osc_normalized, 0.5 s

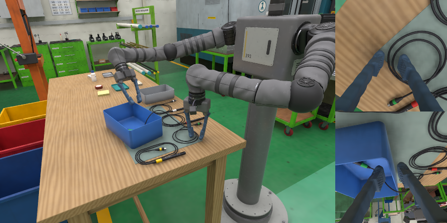R 655 -235 101, -9 58 -81, -99 -16 -1, 24. L 510 73 19, -1 0 -100, 58 -82 0, 26. Camera 956 670 487, -42 -80 -43, -87 49 -5

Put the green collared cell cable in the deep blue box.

[-0.001, 0.001, -0.025, 0.002, 0.003, 0.002, 1.00, -0.003, -0.001, -0.020, 0.000, 0.006, 0.004, 0.74]
